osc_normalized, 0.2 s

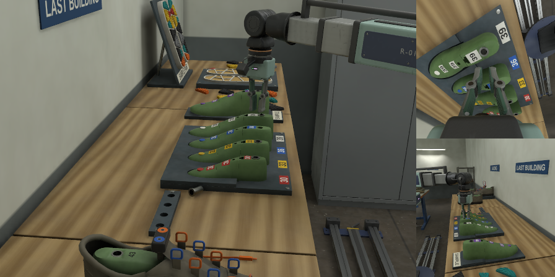R 533 -359 119, 0 0 -100, -90 44 0, 13. Camera 547 1041 517, 8 -94 -34, -100 -9 2

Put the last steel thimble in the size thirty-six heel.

[0.131, 0.318, -0.018, -0.088, 0.050, -0.044, 0.29]
